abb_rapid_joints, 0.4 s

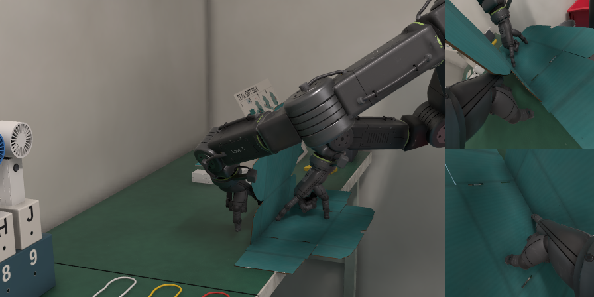R joints 11 16 -46 100 12 -78 24, 390 -40 806, -27 -12 -96, 88 38 -30, 49, tips 19 16 106, 21 126 73, 4 30 61, -8 28 56, -17 28 52. L joints 54 39 -79 71 103 -58 -79, 499 167 848, 0 5 -100, 11 99 5, 48, tips 16 -13 105, 24 -119 83, 4 -30 61, -7 -28 56, -16 -28 53. Torso joints 830. Base. Camera -2 1522 1369, 36 -90 -24, -93 -37 -1
T_ROB_R: MoveAbsJ [11.3,16.0,-45.6,100.0,11.6,-77.9,23.8], vmax, fine, tool0;
T_ROB_R: g_MoveTo 49.4;
T_ROB_R: Set_thumb [18.7,16.3,105.5];
T_ROB_R: Set_index [20.6,126.2,73.2];
T_ROB_R: Set_middle [4.3,30.3,60.5];
T_ROB_R: Set_ring [-7.6,27.6,56.1];
T_ROB_R: Set_little [-16.6,28.3,52.2];
T_ROB_L: MoveAbsJ [53.7,38.5,-78.9,70.8,102.7,-58.1,-79.0], vmax, fine, tool0;
T_ROB_L: g_MoveTo 48.5;
T_ROB_L: Set_thumb [15.9,-13.0,104.7];
T_ROB_L: Set_index [24.1,-118.6,82.9];
T_ROB_L: Set_middle [4.4,-29.5,60.9];
T_ROB_L: Set_ring [-7.4,-27.8,56.3];
T_ROB_L: Set_little [-16.5,-28.2,52.7];
Set_torso [830.5];
Set_base [0.0,0.0,0.0];

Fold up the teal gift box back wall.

T_ROB_R: MoveAbsJ [12.5,16.3,-45.0,99.5,13.8,-80.4,22.4], vmax, fine, tool0;
T_ROB_R: g_MoveTo 46.2;
T_ROB_R: Set_thumb [19.1,18.8,105.3];
T_ROB_R: Set_index [21.7,122.0,79.1];
T_ROB_R: Set_ring [-8.1,26.8,56.8];
T_ROB_R: Set_little [-15.8,28.2,52.6];
T_ROB_L: MoveAbsJ [57.3,27.3,-78.5,48.9,107.5,-64.4,-91.5], vmax, fine, tool0;
T_ROB_L: g_MoveTo 51.4;
T_ROB_L: Set_thumb [15.9,-12.9,104.7];
T_ROB_L: Set_index [22.0,-122.5,78.4];
T_ROB_L: Set_middle [4.4,-29.5,60.8];
T_ROB_L: Set_ring [-7.5,-27.8,56.5];
T_ROB_L: Set_little [-15.6,-28.1,53.1];
